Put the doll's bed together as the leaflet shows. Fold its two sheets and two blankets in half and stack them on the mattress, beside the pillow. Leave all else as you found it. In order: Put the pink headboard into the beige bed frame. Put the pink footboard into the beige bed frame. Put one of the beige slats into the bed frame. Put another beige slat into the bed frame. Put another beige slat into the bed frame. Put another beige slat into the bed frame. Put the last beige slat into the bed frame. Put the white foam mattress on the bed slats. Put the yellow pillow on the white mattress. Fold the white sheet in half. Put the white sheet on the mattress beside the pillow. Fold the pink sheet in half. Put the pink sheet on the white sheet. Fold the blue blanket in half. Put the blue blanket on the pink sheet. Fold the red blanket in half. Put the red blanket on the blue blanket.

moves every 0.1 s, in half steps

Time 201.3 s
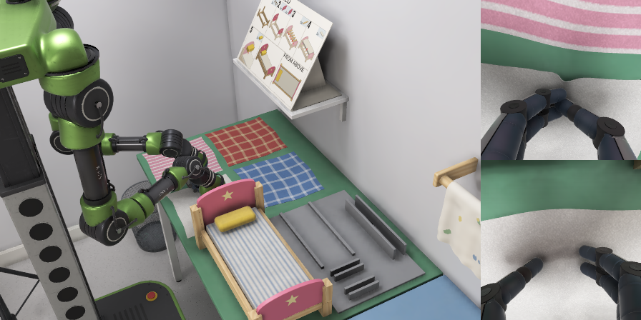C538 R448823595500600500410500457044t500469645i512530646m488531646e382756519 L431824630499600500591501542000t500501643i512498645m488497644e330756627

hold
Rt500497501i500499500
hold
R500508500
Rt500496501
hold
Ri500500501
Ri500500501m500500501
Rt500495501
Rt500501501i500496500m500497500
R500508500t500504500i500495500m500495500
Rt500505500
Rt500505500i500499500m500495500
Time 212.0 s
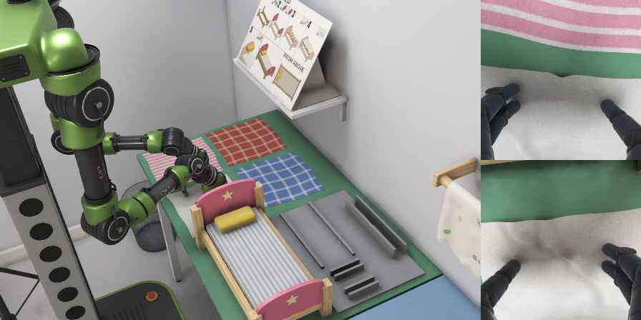C538 R449822596500600500410500457100t500441645i512558647m488558647e383756519 L432822630499600500591501542099t500559646i512442647m488442647e331756626

L499500498502500499500
hold
hold
hold
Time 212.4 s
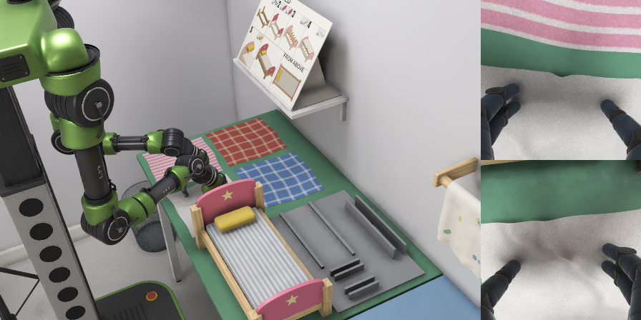C538 R449823596500600500410500457100t500441645i512558647m488558647e383756519 L432823630499600500591500542099t500559646i512442647m488442647e331756627

hold
R497502499 L497500499
R497504499 L497504499
R497506499 L497506499
R498506501 L498506501
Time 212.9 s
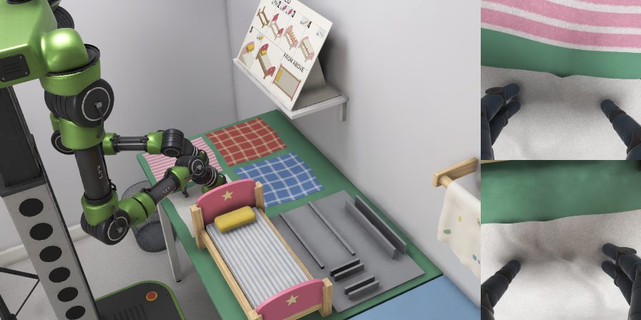C538 R449823596500600500410500457100t500441645i512558647m488558647e383756519 L432823630499600500591500542099t500559646i512442647m488442647e331756627

R498506501 L498506501
R498508501 L498508501
hold
R497506499
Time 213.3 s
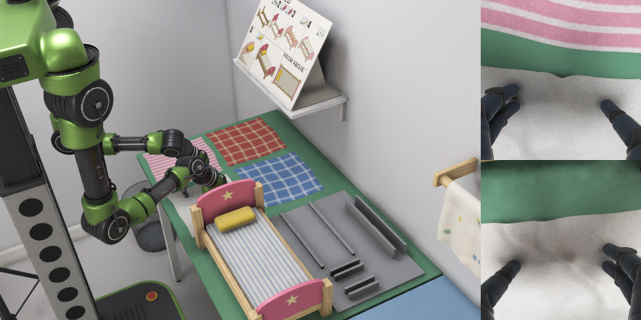C538 R449824596499600499410499457100t500441645i512558647m488558646e383756520 L432823630499600500591500542099t500558646i512442647m488442647e331756626

R497504499t500499500 Lt500501499
L497506499t500502499
hold
Ri500499500 L497504499i500501500
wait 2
Rt500509500i500491500m500491500 Lt500490500i500509500m500508500
Rt500513500i500488500m500488500 Lt500487500i500512500m500512500
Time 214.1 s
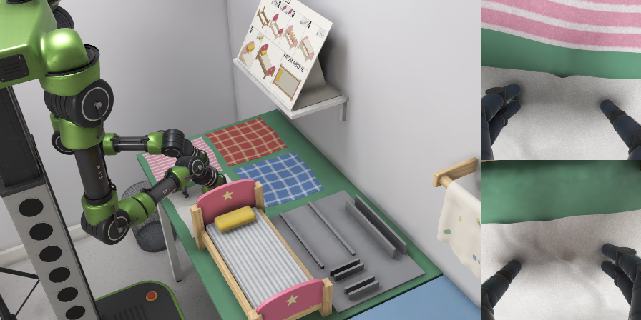C538 R449824596499600499410499457095t500444645i512556646m488556646e383756520 L432824630499600500591501542094t500556645i512445646m488444646e331756626

Rt500513500i500487500m500487500 Lt500486500i500513500m500513500
R500504500t500513500i500487500m500487500 Lt500486500i500513500m500513500
Rt500513501i500487501m500487501 Lt500488501i500513501m500513501
Rt500506501i500487501m500487501 Lt500494501i500512501m500513501
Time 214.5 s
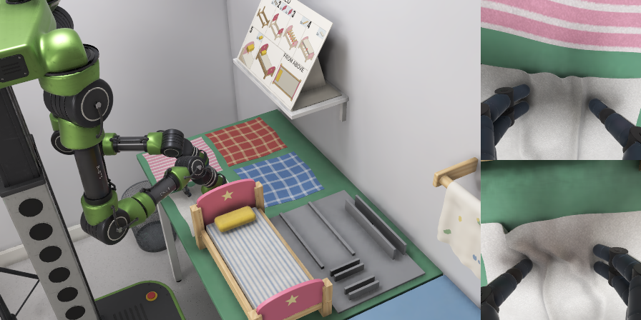C538 R449823596499600499410499457071t500458646i512546646m488547646e383756520 L432823630499600500591501542070t500542645i512456647m488455647e331756627

Rt500505500m500488500 Lt500495500i500505500
Rt500505500i500495500m500495500 Lt500495500i500505500m500505500
Rt500506499 L501506502i500505500m500500499
Rt500516497i500488499m500491499 Li500505500
